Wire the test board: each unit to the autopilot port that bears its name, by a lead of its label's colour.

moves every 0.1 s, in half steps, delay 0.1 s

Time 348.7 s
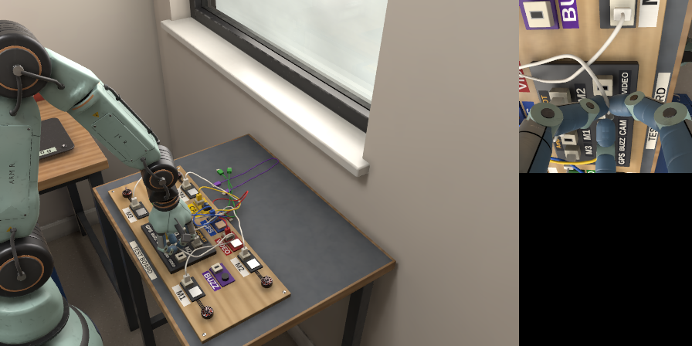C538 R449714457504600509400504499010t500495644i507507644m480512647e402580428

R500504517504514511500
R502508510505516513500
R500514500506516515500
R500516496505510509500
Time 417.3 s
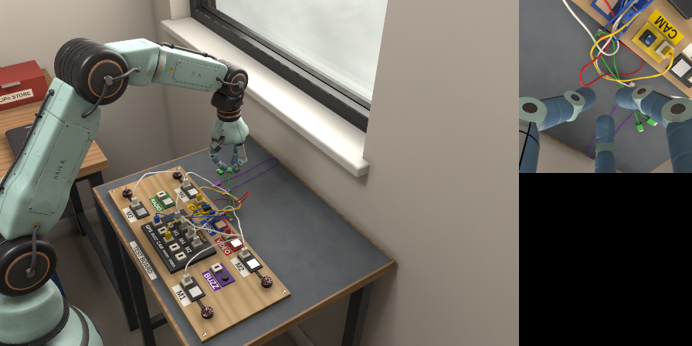C538 R480692511500600500440500580021t500481647i516510647m484509646e423598453

R489500523501558502500
R489502523501560502500
R489502523500560500500
R489502523500560500500
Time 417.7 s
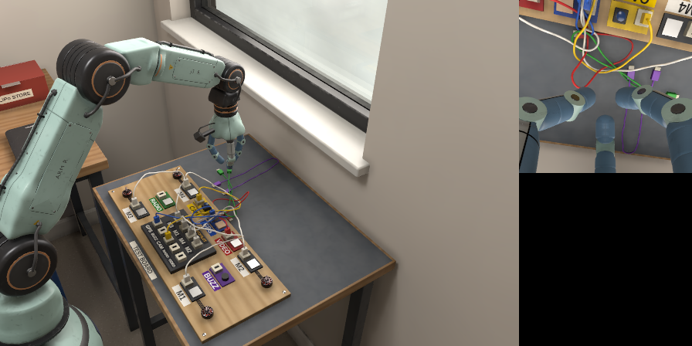C538 R477692516500600500481500598021t500481647i516510647m484509646e423599456

R489502523500558500500
R489502523500558500500
R489504523500560500500
R489506521500560500500
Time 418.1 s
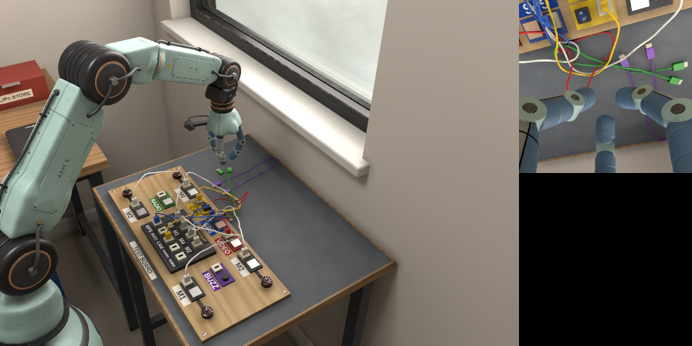C538 R475693521500600500526500597021t500481647i516510647m484509646e422601458

R489506521500558500500
R489508523502558499500
R489510521502558499500
R491512521500558500500
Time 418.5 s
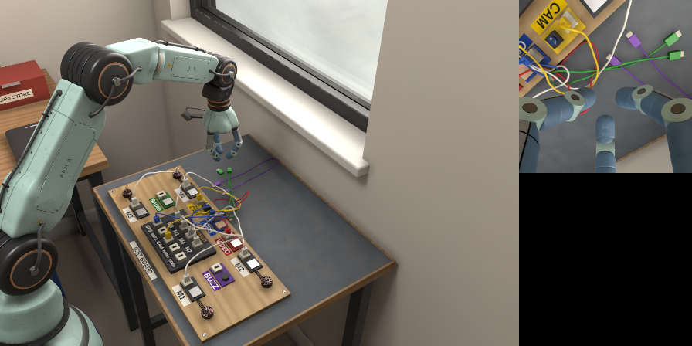C538 R473694526500600500565500576021t500481647i516510647m484509646e422603461

R491512521500560500500
R492514518500560500500
R492516518500560500500
R492518518500558500500
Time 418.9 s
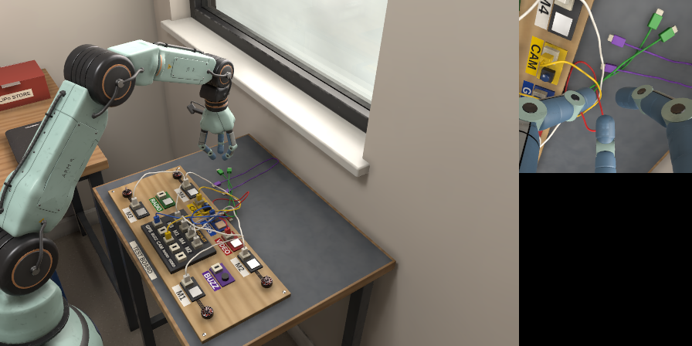C538 R471697530500600500592500539021t500481647i516510647m484509646e422605464

R493518515500558500500
R494520513502560499500
R494522513502560499500
R493522511500558500500
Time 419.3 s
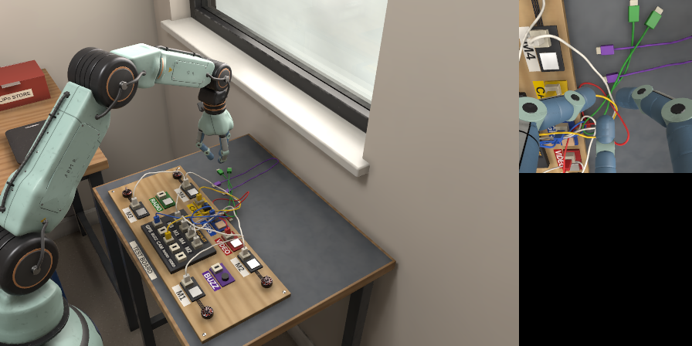C538 R469702533500600500600500495021t500481647i516510647m484509646e423608467

R495522510500558500500
R495524510498560501500
R495524508497558499500
R496524508497558499500
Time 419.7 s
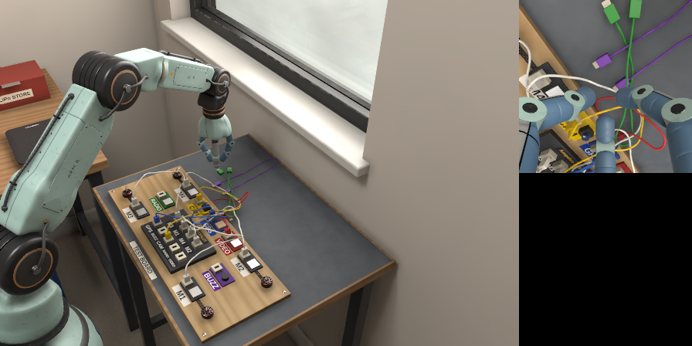C538 R468707536500600499588500452021t500481647i516510647m484509646e423611469

R498526507496560501500
R498526505496558501500
R500526504496558501500
R500524504496560501500
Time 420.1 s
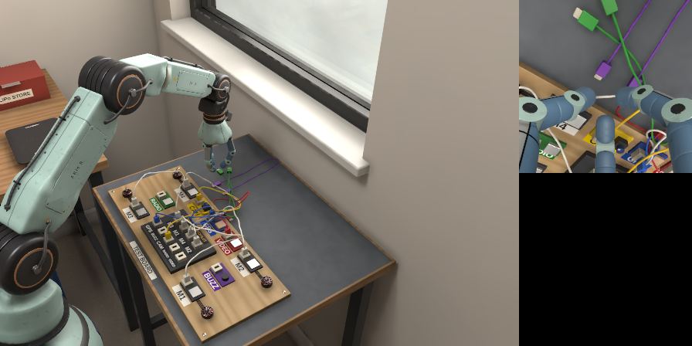C538 R467713537498600496558498418021t500481647i516510647m484509646e424615472

R499524503496560501500
R499526503497556503500
R499530503499548503500
R501534502498536501500
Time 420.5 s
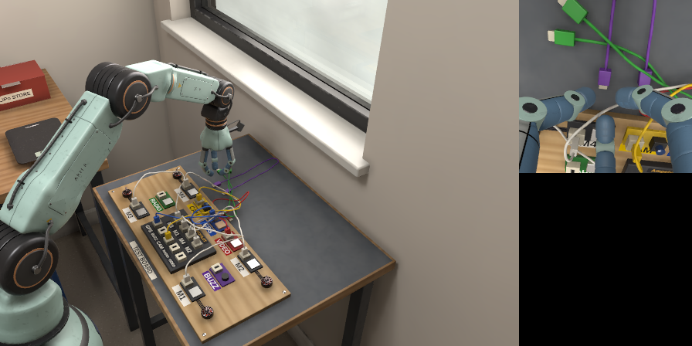C538 R467718538494600495518496402021t500481647i516510647m484509646e426619475

R500532500500520500500
R498528501
R498516501
hold
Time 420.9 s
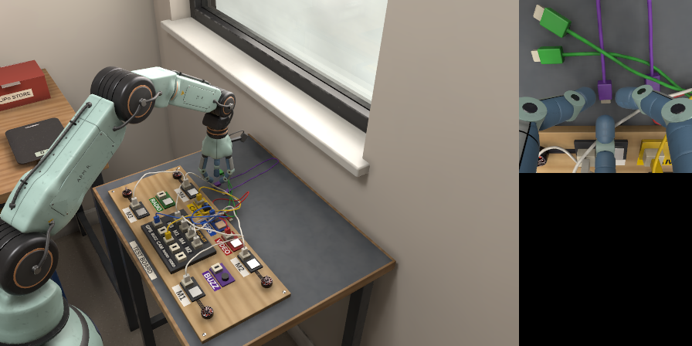C538 R467725538494600496504496400021t500481647i516510647m484509646e428622476

R500500500
hold
R503500501
R506508504500494500500
R509514507498488501500
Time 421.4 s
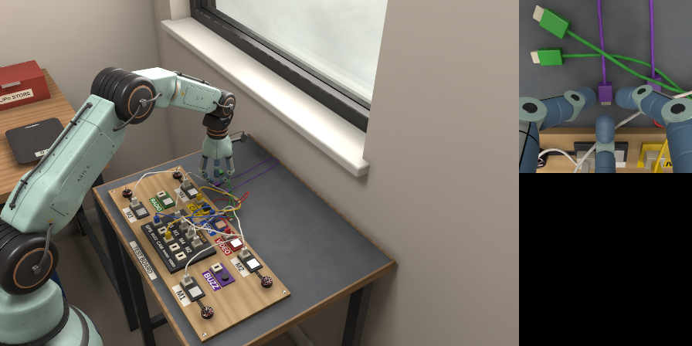C538 R467725538494600496505496400021t500481647i516510647m484509646e428623477

R507516506
R503514503
R500510500
R497504497
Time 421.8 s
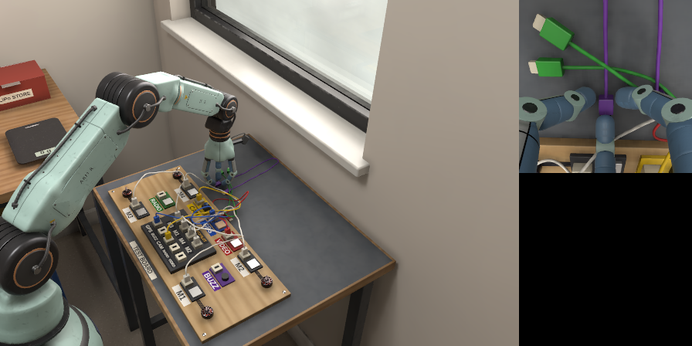C538 R468728539494600495510495401021t500481647i516510647m484509646e429626478

R494504496
R495506498m499501501
R500506500
R503506501
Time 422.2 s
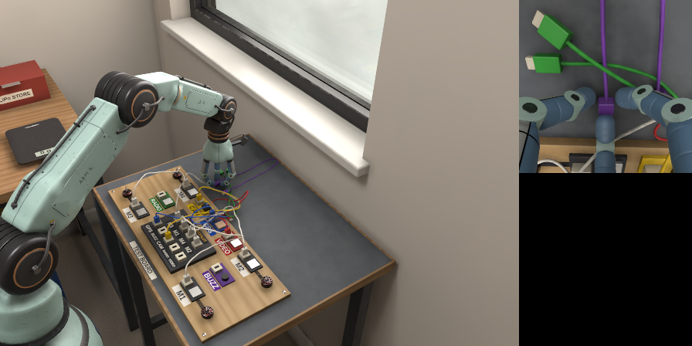C538 R467729539494600495510496401021t500481647i516510647m485509646e429626478

R503506501
R503506501
hold
hold
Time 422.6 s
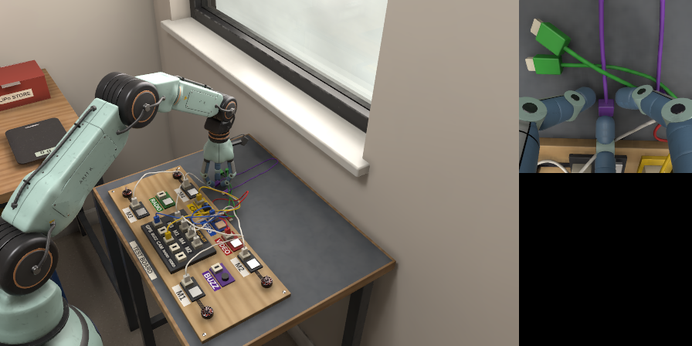C538 R468729539493600495510495401022t500481647i516510647m484509646e429626478

hold
R503506501502498499500
hold
R500506500500500500500
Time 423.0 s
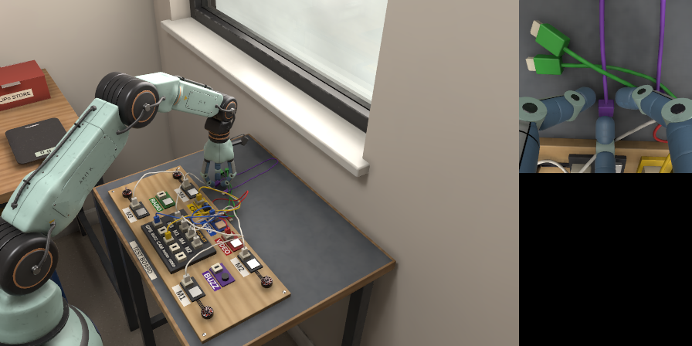C538 R468729539494600495511496401022t500481647i516510647m483509646e429626478

R500504500
Rm501500501
R499504498
R497504497
